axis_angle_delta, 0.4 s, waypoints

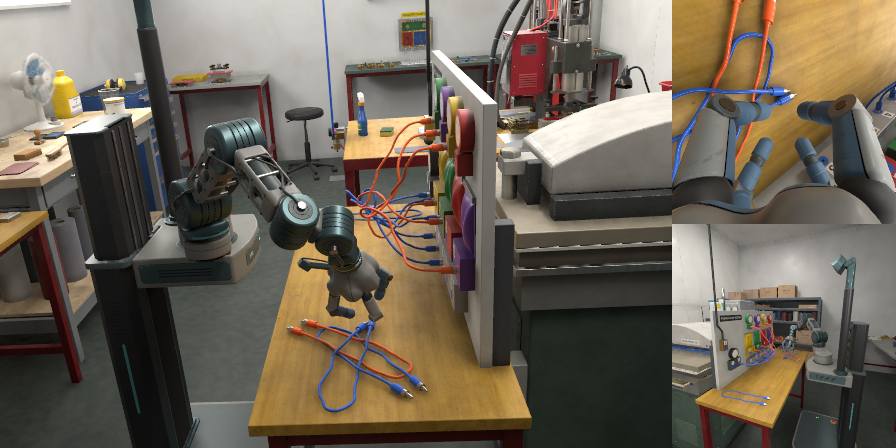R 471 -314 897, 14 52 -84, 86 36 37, 50, tips 0 -34 157, 35 0 157, 0 34 158, -34 0 157. Base. Camera 523 -1462 1522, -8 93 -36, 100 6 -7

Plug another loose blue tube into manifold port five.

position: 1.2 -0.3 -1.4; rotation: 0.54 -0.25 0.81 5.9; gripper: 5.1; thumb: 0.0 0.0 0.0; index: 0.1 0.0 0.0; middle: 0.0 0.0 0.0; ring: 0.0 0.0 0.0
base: 0.0 0.0 0.0
